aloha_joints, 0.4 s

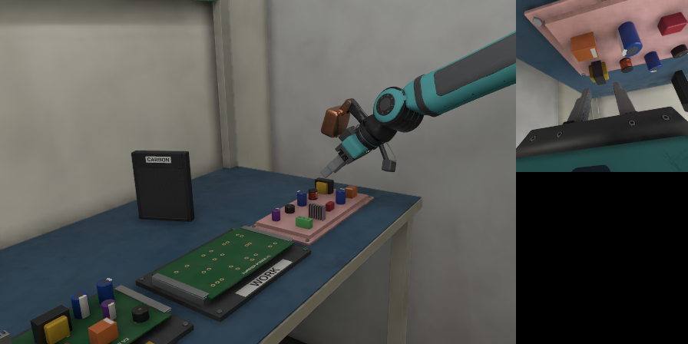R joints 26 -7 123 24 20 -31, 657 -256 77, 69 -18 -70, 26 97 0, 40. Camera 420 795 391, 36 -89 -28, -93 -37 -4
[0.454, -0.114, 2.142, 0.424, 0.347, -0.536, 0.37]

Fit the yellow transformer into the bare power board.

[0.449, -0.067, 2.150, 0.485, 0.298, -0.598, 0.37]
